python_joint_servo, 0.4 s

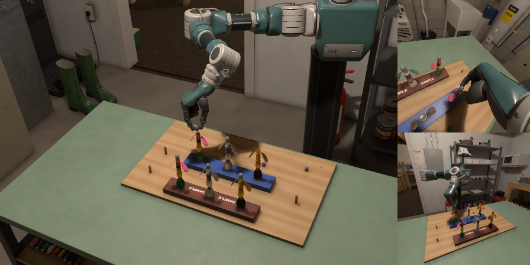R joints 112 78 -105 104 -123 89 -75, 533 -460 177, 25 7 -97, 25 -97 0, 1, tips 15 36 124, 16 59 125, 6 44 64, -10 43 57, -22 42 51. Torso joints 622. Base. Camera 1659 -248 1054, -77 -14 -62, -13 99 -6
arm.servo_j([1.951, 1.356, -1.826, 1.816, -2.151, 1.559, -1.311])
arm.gripper.move(0.001)
arm.move_thumb(0.015, 0.036, 0.124)
arm.move_index(0.016, 0.059, 0.125)
arm.move_middle(0.006, 0.044, 0.064)
arm.move_ring(-0.010, 0.043, 0.057)
arm.move_little(-0.022, 0.042, 0.051)
torso.move(0.622)
base.move(0.000, 0.000, 0.000)

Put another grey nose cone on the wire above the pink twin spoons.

arm.servo_j([1.947, 1.358, -1.826, 1.823, -2.153, 1.558, -1.305])
arm.gripper.move(0.000)
arm.move_thumb(0.016, 0.042, 0.122)
arm.move_index(0.017, 0.053, 0.123)
arm.move_ring(-0.011, 0.042, 0.056)
arm.move_little(-0.021, 0.042, 0.052)
